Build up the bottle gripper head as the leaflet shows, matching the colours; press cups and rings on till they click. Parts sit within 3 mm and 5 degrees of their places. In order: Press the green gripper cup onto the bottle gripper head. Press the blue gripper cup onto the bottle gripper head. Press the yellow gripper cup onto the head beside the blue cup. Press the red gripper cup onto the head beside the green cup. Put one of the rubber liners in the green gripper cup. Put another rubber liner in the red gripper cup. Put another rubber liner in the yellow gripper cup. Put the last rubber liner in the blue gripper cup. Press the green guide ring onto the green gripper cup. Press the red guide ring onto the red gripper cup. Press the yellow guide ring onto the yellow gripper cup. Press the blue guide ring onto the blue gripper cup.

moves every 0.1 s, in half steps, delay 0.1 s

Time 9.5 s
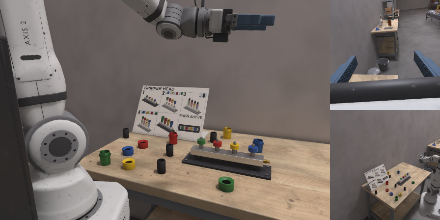C513 R560482385596507471471503404110e433439354

hold
R497508517503496502500
R492524544506490506500
R485540575510484511500
R478552594512480514460
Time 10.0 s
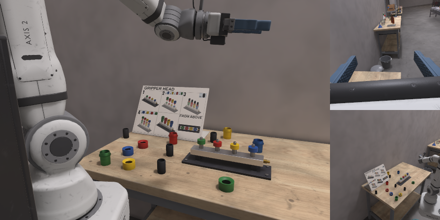C513 R559485390596510476475505403110e434439354

R472556602514478515460
R464558602514476515460
R458558601513476517462
R452558600512478519500
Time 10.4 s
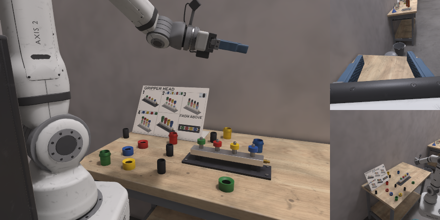C513 R553496410597522492489512401079e438439356

R447558596510478518500
R443558594509478520500
R439558590508478519500
R434556586506478517500
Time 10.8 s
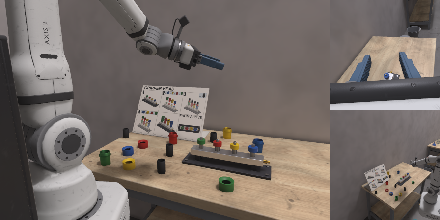C513 R542507429594534507501518402054e441439359

R430558582506480517500
R427560580503480518500
R423560575502480520500
R418560570500480519500
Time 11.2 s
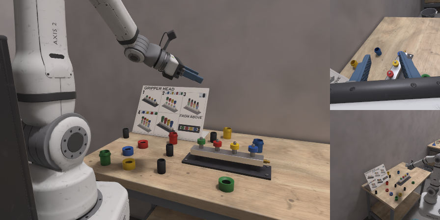C513 R527519445587544521512522403054e443439364

R415560564500480519500
R413562560499480518500
R411562556497480517500
R407564549495480516500
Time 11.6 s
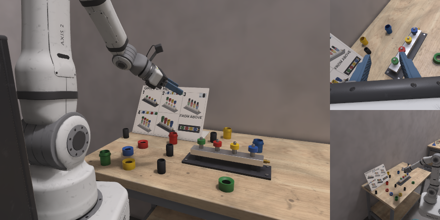C513 R510531458578554532522524405054e444439370

R404564543493482515500
R403564537493482515500
R403564533492482514500
R403566526490480513500
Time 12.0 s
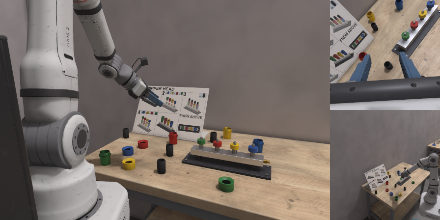C513 R491544466568563538531522408054e444441378

R400566519488480512500
R398566514488480512500
R400566508488482509500
R401568501486482508500
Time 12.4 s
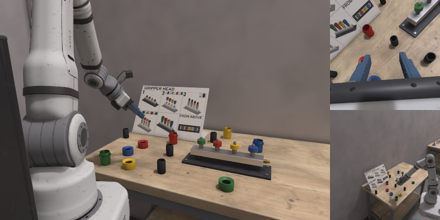C513 R471557470558570541542517411054e440443386

R401568494484480507500
R402568488484480507500
R404568482484478504500
R405568476483478501500
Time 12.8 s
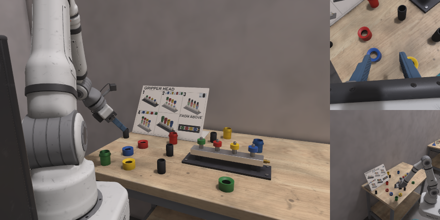C513 R451570468550577540553510416054e434446395

R416560473484478500500
R430550472485482498500
R456532480489488498500
R480514490496494500500
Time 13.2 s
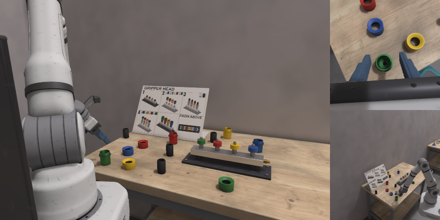C513 R435582463546580538564500423054e424450402

hold
hold
hold
R505526510
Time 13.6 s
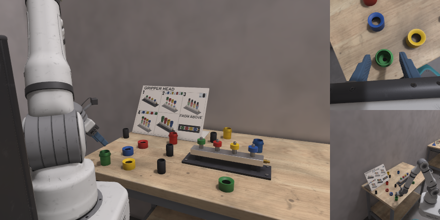C513 R434583462545581538565500424054e423451403

R512552519
R514564520
R511554513
R507530504
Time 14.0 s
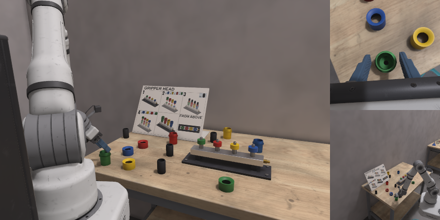C513 R436592466545581538565500424054e421456412

R503512502
hold
R500500500499500502477
hold
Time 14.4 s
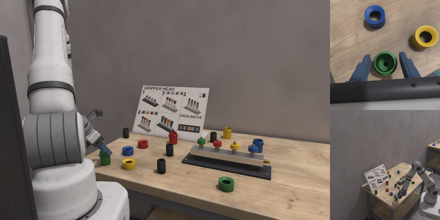C513 R437595466545581538565500424054e420459416

R500500500500500500500
hold
hold
hold
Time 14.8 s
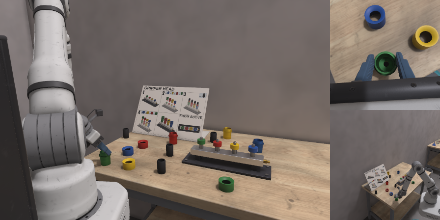C513 R437595466545581538565500424041e420459416

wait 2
R508470498
R523440497500502500500
R550422498500506500500
R576424494500508500500
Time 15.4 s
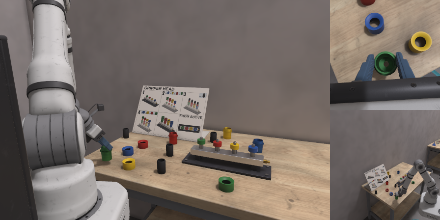C513 R440587466545581538564500424041e423455411

R596436495500510500500
R607446492501512498500
R612458492501514498500
R614466493501514498500
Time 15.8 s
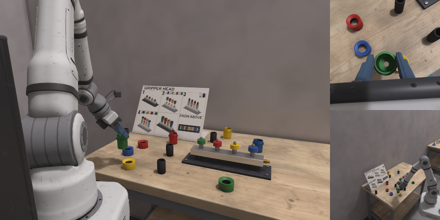C513 R459575465547581535559500419041e435447399

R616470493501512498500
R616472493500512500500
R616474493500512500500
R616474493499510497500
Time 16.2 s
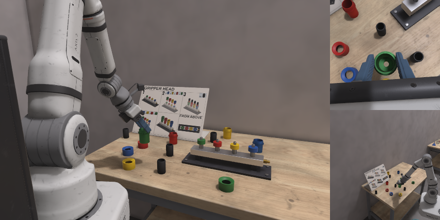C513 R482570463550581530552501414041e445445394

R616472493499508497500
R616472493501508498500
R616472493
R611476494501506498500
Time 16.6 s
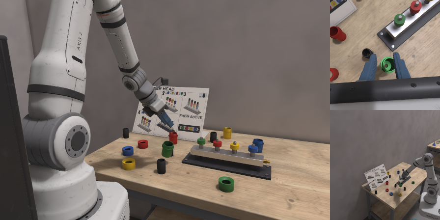C513 R505565462552581528547500411031e452445391

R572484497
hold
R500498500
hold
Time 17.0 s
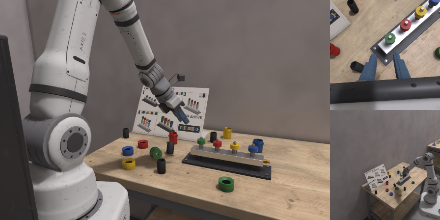C513 R518562461552581527545500411031e458445391

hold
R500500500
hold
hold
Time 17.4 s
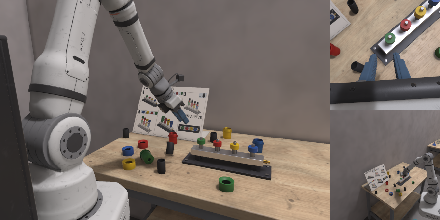C513 R517562461553581527545500411031e457445390

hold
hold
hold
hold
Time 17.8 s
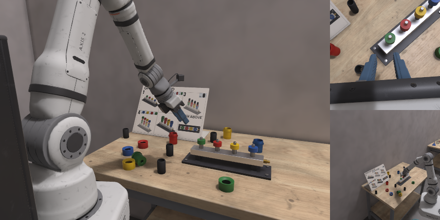C513 R518562461553581527545500411031e457445390

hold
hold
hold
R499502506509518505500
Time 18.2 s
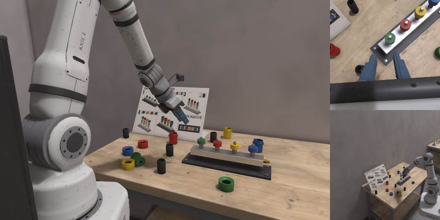C513 R518562461553581527545500411031e457445390

R498504511518536509523
R497508517525552513500
R496510519530562513500
R493510519531568514500
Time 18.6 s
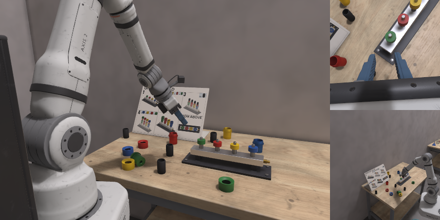C513 R517563464554581523520514403040e458446393

R490512520532568512500
R489510519533568511500
R487512518533568511500
R485512517532568510500
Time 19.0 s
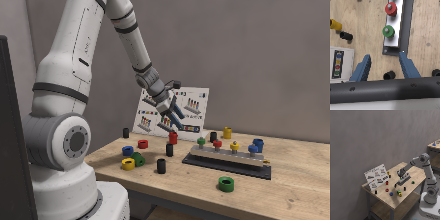C513 R515565467557581515472536411054e458449400

R484514516533566508500
R480514514532568505500
R478514513532568505500
R476516513532568505500
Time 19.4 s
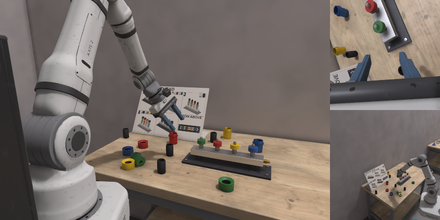C513 R511568470557582506434550444054e457452406

R474516512533568503500
R472516511532570501500
R471516510531570500500
R468516511532568498500
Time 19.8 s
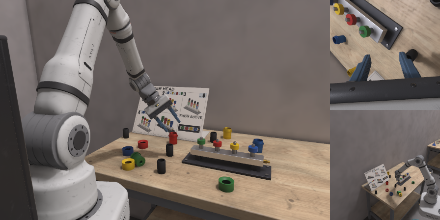C513 R506571473557582497418557493054e456455412

R464516509530568497500
R463516508531570495500
R463518508529570494500
R461518507530570492500
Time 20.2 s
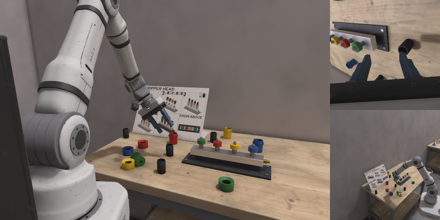C513 R499574475555582487428555543054e454459418

R456518507528570491500
R453516504528570489500
R453516504526568488500
R452516502525568485500
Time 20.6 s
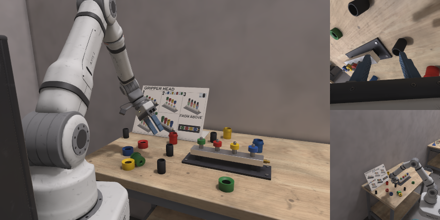C513 R490578476553582477463547580054e451463424

R451516501525570485500
R448518501525570482500
R446516500523570481500
R443516498522570478500
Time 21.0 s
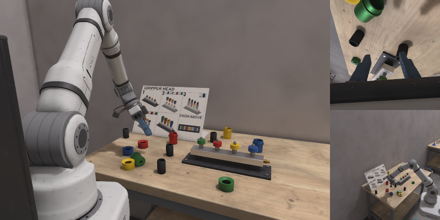C513 R480581476548581466511533594054e447467429

R441514497522568476500
R439516496520568475500
R441514497518566474500
R449512495514558476500
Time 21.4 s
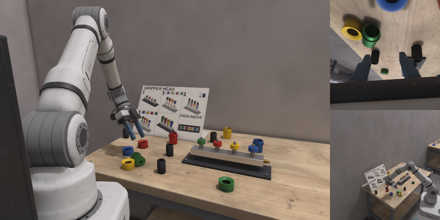C513 R468584476544579456558513581054e442472434

R458508496511546481500
R476504497507526488500
R491502499
hold
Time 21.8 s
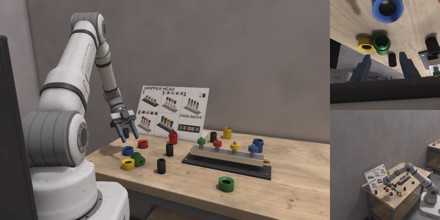C513 R461586475541577450578500563054e439476437

hold
hold
R502520492500502500493
R505540487
R508556484499502502500
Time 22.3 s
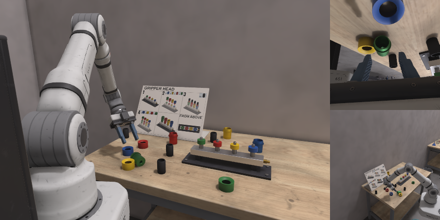C513 R461588474540577450578500562048e439476438

R508556486
R509554482500502500500
R511548481
R513534478500502500500
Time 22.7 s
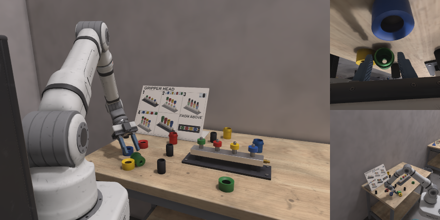C513 R463600471539576449579500561047e440482442

R516518477
hold
R504500493
hold
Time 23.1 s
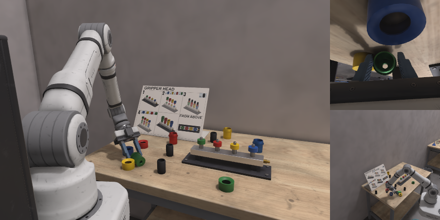C513 R465603467539577449579500561047e442483442

R500498500500500500484
R500498500
hold
hold
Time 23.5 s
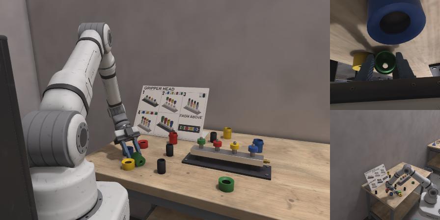C513 R465603467539577449579500561041e442483442

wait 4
R501474498
R504446498503502502500
R520426493512506507500
R539428489520510514500
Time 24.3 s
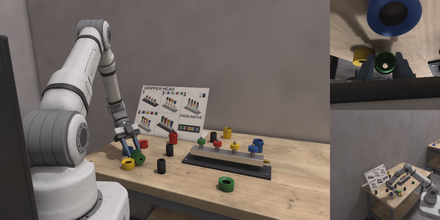C513 R466598467538577449579500561040e442479440

R553438485525514517500
R557450483528516519500
R559460484529516517500
R560464485531514518500
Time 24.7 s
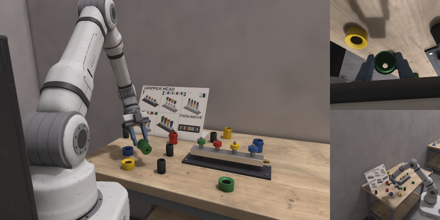C513 R475586465525588460585500553040e451465426

R560466485532514517500
R559468484533516515500
R560470485531516514500
R559472487531514514500
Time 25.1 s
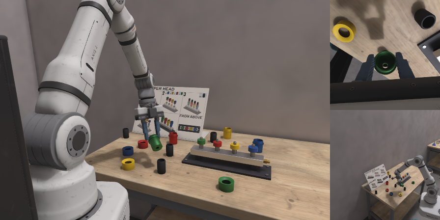C513 R487579462510597479590500544040e459456412

R562470486534514513500
R560470485535514512500
R562470486535516512500
R564470487533516511500
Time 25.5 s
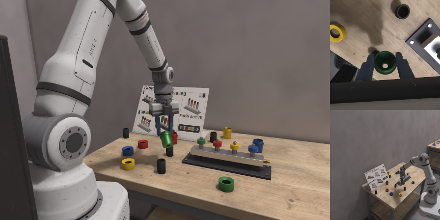C513 R499574459499600502594500535040e465451400

R564468487534514509500
R563468484534514509500
R563468484537514508500
R565470485537514508500
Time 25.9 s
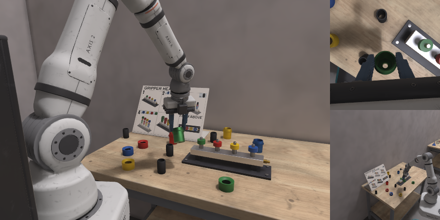C513 R511568457493596526597500525040e469448390

R567470486536512505500
R567472486536512505500
R565474485536512505500
R564478487536512505500
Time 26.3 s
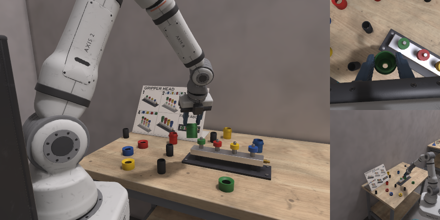C513 R525562454492586551599500516040e474448384

R556488489531510502500
R543500491525508501500
R523506493
R508502498504502500500
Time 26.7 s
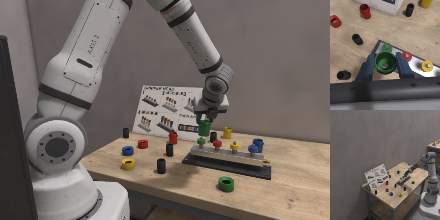C513 R536559452494572569600500508040e482450381

hold
hold
hold
R496508530
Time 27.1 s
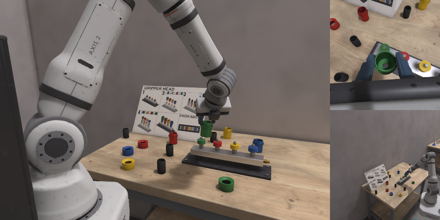C513 R537560452495571570600500507040e483450381

R494516561
R493522575
R494518564
R496516546
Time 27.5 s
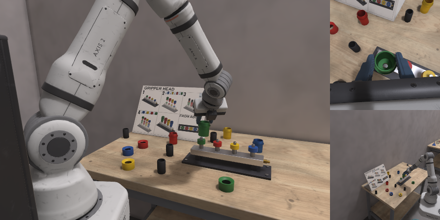C513 R536562461495571570600500508040e485453386

R497518533
R499518518
R500514507
R500520500
